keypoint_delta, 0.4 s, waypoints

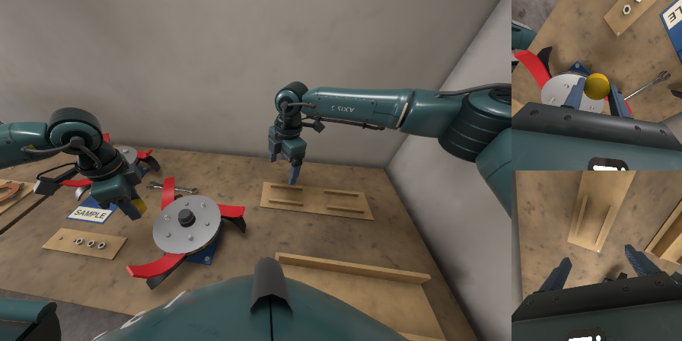R 80 363 395, 0 100 0, 44 0 -90, 98. L -293 360 255, -1 100 0, -44 0 90, 41. Base. Camera 528, 0 68 73, 100 0 0

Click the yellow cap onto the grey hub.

R500499500 L598505503503499495498499506
